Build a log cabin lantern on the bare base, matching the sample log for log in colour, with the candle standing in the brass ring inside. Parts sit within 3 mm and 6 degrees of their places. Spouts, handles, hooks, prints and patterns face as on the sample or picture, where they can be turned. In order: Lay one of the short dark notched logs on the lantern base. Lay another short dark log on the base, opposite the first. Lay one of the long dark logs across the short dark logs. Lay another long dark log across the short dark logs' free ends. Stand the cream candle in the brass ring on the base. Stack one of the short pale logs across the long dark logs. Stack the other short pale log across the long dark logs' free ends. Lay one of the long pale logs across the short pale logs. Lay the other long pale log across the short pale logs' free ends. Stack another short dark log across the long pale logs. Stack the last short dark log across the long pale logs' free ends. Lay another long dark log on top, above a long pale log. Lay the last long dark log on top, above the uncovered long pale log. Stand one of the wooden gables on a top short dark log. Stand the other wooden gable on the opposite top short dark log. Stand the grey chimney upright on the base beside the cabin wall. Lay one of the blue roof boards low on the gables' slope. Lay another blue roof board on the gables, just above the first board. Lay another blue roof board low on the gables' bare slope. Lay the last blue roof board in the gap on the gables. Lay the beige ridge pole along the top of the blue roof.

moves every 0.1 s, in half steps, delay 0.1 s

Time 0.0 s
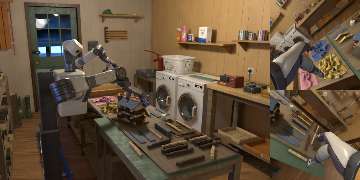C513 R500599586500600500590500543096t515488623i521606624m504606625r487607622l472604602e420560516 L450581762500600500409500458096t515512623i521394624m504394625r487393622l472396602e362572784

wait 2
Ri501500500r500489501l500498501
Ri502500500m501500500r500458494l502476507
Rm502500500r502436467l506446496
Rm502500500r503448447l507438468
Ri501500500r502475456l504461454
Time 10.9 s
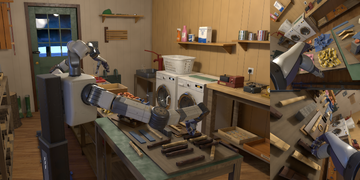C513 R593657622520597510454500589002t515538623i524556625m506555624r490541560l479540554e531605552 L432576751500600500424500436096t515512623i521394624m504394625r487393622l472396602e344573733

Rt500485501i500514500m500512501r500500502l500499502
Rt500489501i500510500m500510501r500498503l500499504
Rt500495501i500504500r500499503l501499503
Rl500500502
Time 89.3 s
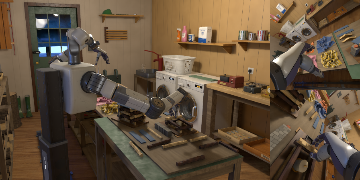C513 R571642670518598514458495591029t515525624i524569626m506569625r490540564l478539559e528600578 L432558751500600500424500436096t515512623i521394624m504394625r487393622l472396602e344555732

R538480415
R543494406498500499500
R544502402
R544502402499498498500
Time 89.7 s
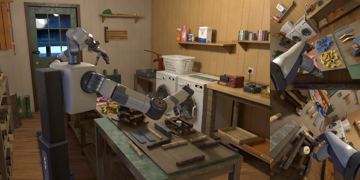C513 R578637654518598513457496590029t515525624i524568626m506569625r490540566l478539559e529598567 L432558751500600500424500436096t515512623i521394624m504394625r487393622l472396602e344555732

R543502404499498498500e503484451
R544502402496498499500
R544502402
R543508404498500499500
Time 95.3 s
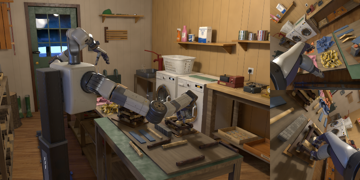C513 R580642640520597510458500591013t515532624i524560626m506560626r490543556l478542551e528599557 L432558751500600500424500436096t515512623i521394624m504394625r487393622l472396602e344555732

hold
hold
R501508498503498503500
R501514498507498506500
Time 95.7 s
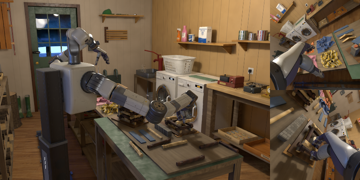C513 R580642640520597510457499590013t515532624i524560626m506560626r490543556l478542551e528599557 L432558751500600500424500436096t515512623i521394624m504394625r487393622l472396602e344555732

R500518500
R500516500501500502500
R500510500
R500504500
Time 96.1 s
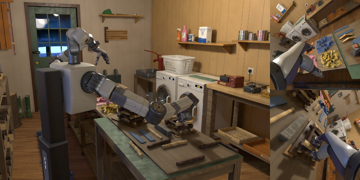C513 R580646640517598513457496590013t515532624i524560626m506560626r490543556l478542551e527601558 L432558751500600500424500436096t515512623i521394624m504394625r487393622l472396602e344555732

R499502502
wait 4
Rt501507498i499496499m500496499
Rt500499500i500499500m500499500
Rt500498500i500502500m500502500
Rt500496500i500504500m500504500
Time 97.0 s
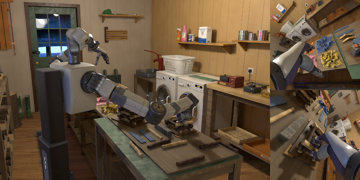C513 R580646640517598513457496590014t515531624i524560626m506560626r490543556l478542551e527601558 L432558751500600500424500436096t515512623i521394624m504394625r487393622l472396602e344555732

Rt500493500i500510500m500509500r500499502l500499501
Rt500494500i500508500m500508500r500497503l500500503
Rt500497500m500505500r500498506l500499503
Ri500501500r500499504l501498506
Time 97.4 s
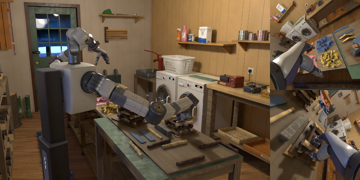C513 R580646640517598513457496590029t515524625i524568626m506568626r490541557l478541552e527601558 L432558751500600500424500436096t515512623i521394624m504394625r487393622l472396602e344555732

Rt500501500r500500503
Rr500500502l500500503
Rr500500502l500500502
Rr500500502
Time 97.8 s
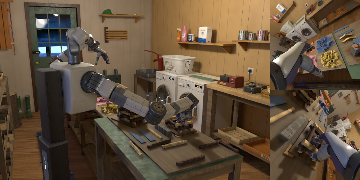C513 R580646640517598513457496590030t515525624i524569626m506569626r490540563l478540558e527601558 L432558751500600500424500436096t515512623i521394624m504394625r487393622l472396602e344555732

R501490498r500500502
R499474498r500500502e507484491
R493462481r500500502l501500501
R480462453
R467476423498500499500
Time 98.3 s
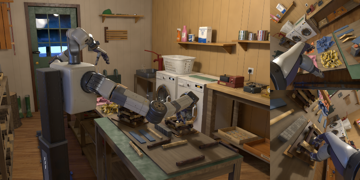C513 R580642639517598513457496590030t515525624i524569626m506569626r490540565l478539559e528598555 L432558751500600500424500436096t515512623i521394624m504394625r487393622l472396602e344555732

R460494406
R455506398499500498500
R456514397499500498500
R455516398
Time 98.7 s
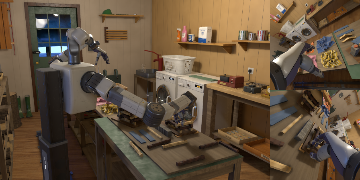C513 R573639624518598512457497590030t515525624i524569626m506569626r490540566l479539560e523595535 L432558751500600500424500436096t515512623i521394624m504394625r487393622l472396602e344555732

R455518398498498499500e460438406
R460526406e462428419
R465538418498500499500
R475546441
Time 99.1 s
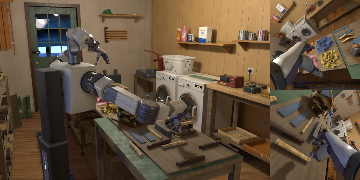C513 R563643600520597511456499590030t515525624i524569626m506569626r490540566l479539560e514583515 L432558751500600500424500436096t515512623i521394624m504394625r487393622l472396602e344555732

R487544472
R498536491
R500520500
R500506500
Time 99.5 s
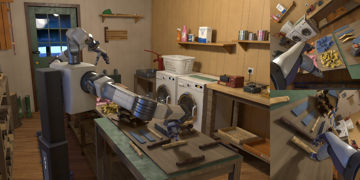C513 R560652592520597510457499590030t515525624i524569626m506569626r490540566l479539560e511579511 L432558751500600500424500436096t515512623i521394624m504394625r487393622l472396602e344555732

hold
hold
hold
hold
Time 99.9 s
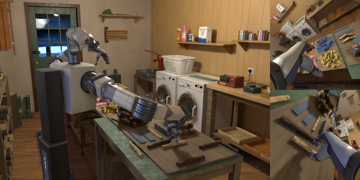C513 R560653592520597510457499590030t515525624i524569626m506569626r490540566l479539560e511580511 L432558751500600500424500436096t515512623i521394624m504394625r487393622l472396602e344555732

hold
hold
R499518502498500499500
R499534504
R499540502
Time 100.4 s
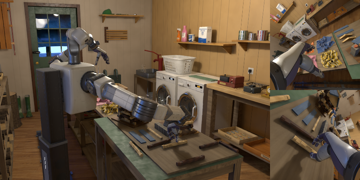C513 R560654592520597510457500590030t515525624i524569626m506569626r490540566l479539560e512580511 L432558751500600500424500436096t515512623i521394624m504394625r487393622l472396602e344555732

R500532500501502498500
R500518500
R498506499500500500500
hold
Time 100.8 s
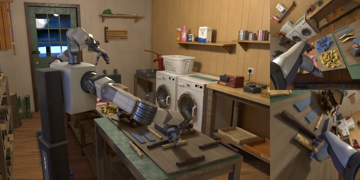C513 R560660593521597510457500590030t515525624i524569626m506569626r490540566l479539560e511584512 L432558751500600500424500436096t515512623i521394624m504394625r487393622l472396602e344555732

Ri500500499
hold
Rt500505500i500494500m500494500
Ri500496500
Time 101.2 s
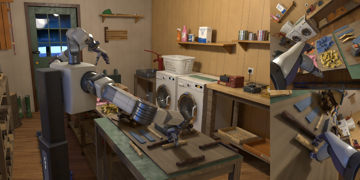C513 R560660593520597509457500590029t515525624i524569625m506569626r490540566l479539560e511584512 L432558751500600500424500436096t515512623i521394624m504394625r487393622l472396602e344555732

Rt500505500i500496500m500494499
Rt500505500i500494500m500494499
Rt500504500m500494500
Rt500504500i500495500m500495500
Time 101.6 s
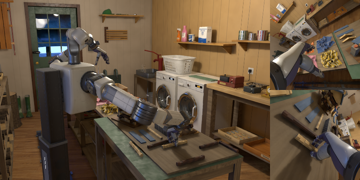C513 R559660593520597509457500590019t515530624i524565625m506563625r490540566l479539560e511584512 L432558751500600500424500436096t515512623i521394624m504394625r487393622l472396602e344555732

Rt500500499i500493500m500501500
Rt500505498i499497499m500497498
Rt501511497i499496498m500495497r500500498l500500498
Rt501516496i498494497m499492497r500500497
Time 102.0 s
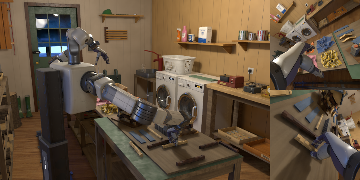C513 R559660593520597510457500590015t515530624i524560626m506561626r490540566l479539560e511584512 L432558751500600500424500436096t515512623i521394624m504394625r487393622l472396602e344555732

R502492501t502516495i499493497l500500497
R502474501m499492497r500500497
R502450507500504500500r500500497l501500498
R505430518500512500500t501515496l501501498
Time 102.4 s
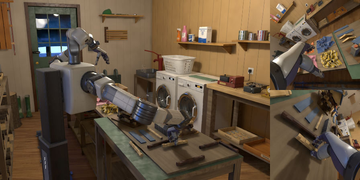C513 R560658593520597509457500590013t515532624i524560625m506560625r490540563l479540557e511583512 L432558751500600500424500436096t515512623i521394624m504394625r487393622l472396602e344555732

R512430532500520500500r500500497l501501498
R518444547500530500500
R521462558500536500500r500501497l500500498
R525474561501538498500
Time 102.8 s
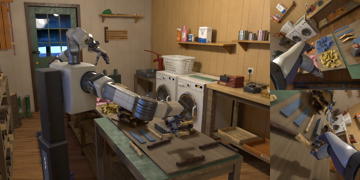C513 R562645598521597506470501595013t515532625i524560625m506560625r490540560l479540554e512579512 L432558751500600500424500436096t515512623i521394624m504394625r487393622l472396602e344555732

R523482560502538501500l500500498
R523488558502538501500
R523490558500538500500t501515495r499501499l500501498
R523490560500540500500
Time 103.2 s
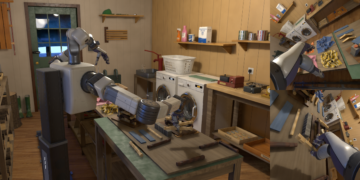C513 R567641610522597501496500600013t515532625i524560625m506560625r491541558l479540552e516586518 L432558751500600500424500436096t515512623i521394624m504394625r487393622l472396602e344555732

R523490560501540498500
R523492558501538498500r500501499
R523492558500538500500
R523490558500538500500
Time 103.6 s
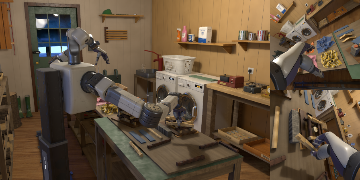C513 R572639622522597494523500597013t515532624i524560625m506560625r490542557l478541551e520594529 L432558751500600500424500436096t515512623i521394624m504394625r487393622l472396602e344555732

R523490558501538498500
R523490558501538498500
R523492560500538500500
R523490558500538500500
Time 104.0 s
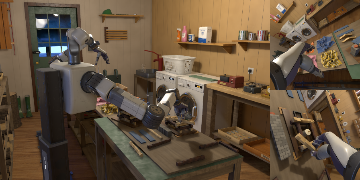C513 R576637634520597489549500587013t515532624i524560625m506560625r490542556l478541551e524601543 L432558751500600500424500436096t515512623i521394624m504394625r487393622l472396602e344555732

R523490558500538500500
R523492558501538498500e511504586
R523494558501538498500e509500588
R523494558500538500500e505496593
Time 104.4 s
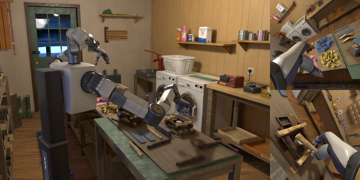C513 R581635646516598484571500571013t515532624i524560625m506560625r490542556l478541551e526603561 L432558751500600500424500436096t515512623i521394624m504394625r487393622l472396602e344555732

R522498556500536500500e502494592
R521502551498534499500
R517510542498528499500
R511518526501516498500
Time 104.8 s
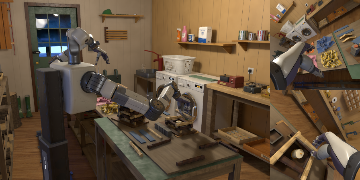C513 R586635658511598480587501550013t515532624i524560625m506560625r490542556l478541551e527602580 L432558751500600500424500436096t515512623i521394624m504394625r487393622l472396602e344555732

R505522512501508498500
R501514502
hold
hold
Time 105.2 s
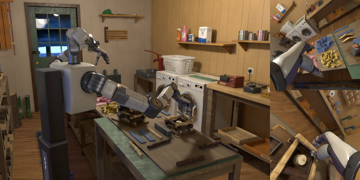C513 R587638661510597480591500542013t515532624i524560625m506560625r490542556l478541551e525602586 L432558751500600500424500436096t515512623i521394624m504394625r487393622l472396602e344555732

hold
hold
hold
hold
R498510501497498497500
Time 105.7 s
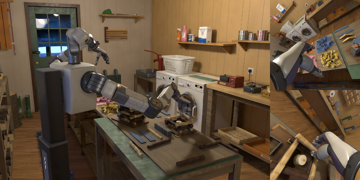C513 R587638661510597480590500543013t515532624i524560625m506560625r490542556l478541551e525602586 L432558751500600500424500436096t515512623i521394624m504394625r487393622l472396602e344555732

R497520503495496495500
R496518505
R499508502499498498500
R500506500
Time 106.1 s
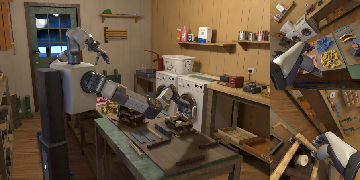C513 R587641662512597478590499544013t515532624i524560625m506560625r490542556l478541551e525603586 L432558751500600500424500436096t515512623i521394624m504394625r487393622l472396602e344555732

R501510498
R500510500
hold
hold
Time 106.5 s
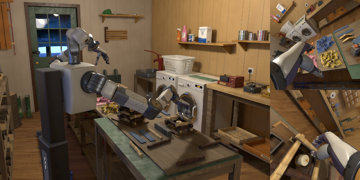C513 R587643662513597477590498545013t515532624i524560625m506560625r490542556l478541551e524604586 L432558751500600500424500436096t515512623i521394624m504394625r487393622l472396602e344555732

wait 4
Rt500508498i499496499m500496499
Rt499500500i500499500m500499500
Rt500498500i500502500m500502500
Rt500496500i500504500m500504500
Rt500493500i500508500m500509500r500499502l500499501
Rm500508500r500497503l501497503
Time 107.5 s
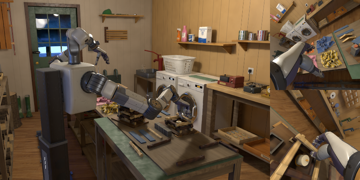C513 R587643662513597478589498545019t515529625i524563625m506563626r490542556l478541551e524604586 L432558751500600500424500436096t515512623i521394624m504394625r487393622l472396602e344555732

Rt500497500m500505500r500498506l500498505
Rr500499504
Rr500500503l500500502
Ri499500500m500499500r500500502l500501503
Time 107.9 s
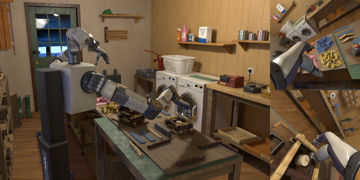C513 R587643662513597478589498545030t515524625i524569626m506569626r490540562l478539556e524604586 L432558751500600500424500436096t515512623i521394624m504394625r487393622l472396602e344555732

Rr500500502
Rr500500502
R500494500r500500502l501500501
R500480500r500500502
R500464500l501500501
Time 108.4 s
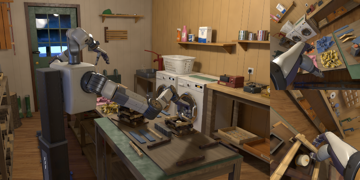C513 R587643662513597478589498545029t515524625i523569626m506569626r490540564l478540558e524604586 L432558751500600500424500436096t515512623i521394624m504394625r487393622l472396602e344555732

R500450500l500499501
R500456500
R500476500
hold
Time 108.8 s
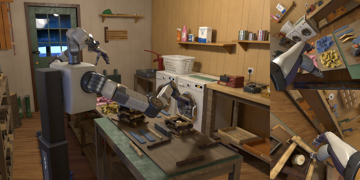C513 R587634662513597478589498545029t515524625i523569626m506569626r490540566l479539560e526601586 L432558751500600500424500436096t515512623i521394624m504394625r487393622l472396602e344555732

hold
hold
R500498500 L500496500
R500490500e502486499 L500488500e502492501
